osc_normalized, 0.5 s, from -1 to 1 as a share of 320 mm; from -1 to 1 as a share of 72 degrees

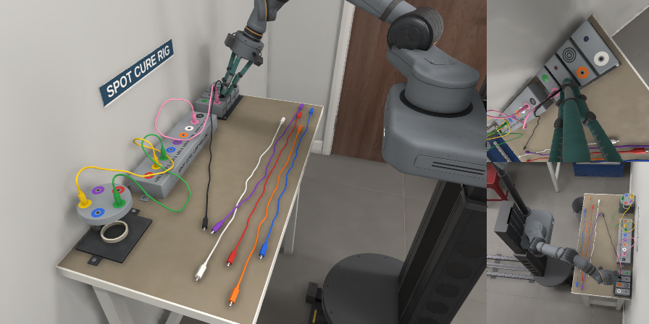R 670 -231 75, 40 24 -89, 6 -97 -24, 16. Base. Camera 234 837 632, 26 -75 -61, -95 -32 -1

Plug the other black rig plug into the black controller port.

[-0.008, -0.003, 0.019, 0.000, 0.000, 0.000, 0.52, 0.000, 0.000, 0.000]
